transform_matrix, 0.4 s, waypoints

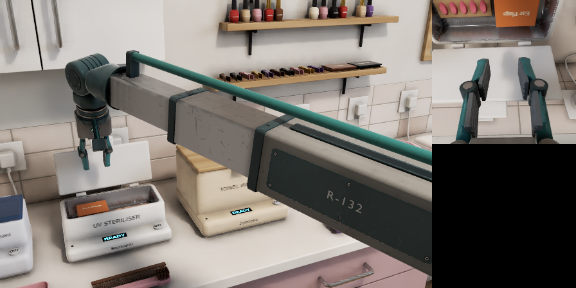R 775 351 195, 31 0 -95, -1 100 0, 34. Camera -158 433 586, 86 -35 -37, -38 -92 0
matrix: -0.949 -0.007 0.314 0.775 -0.006 1.000 0.003 0.351 -0.314 0.001 -0.949 0.195; gripper: 0.034

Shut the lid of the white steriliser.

matrix: -0.813 -0.007 0.582 0.817 -0.006 1.000 0.004 0.330 -0.582 0.000 -0.813 0.255; gripper: 0.016
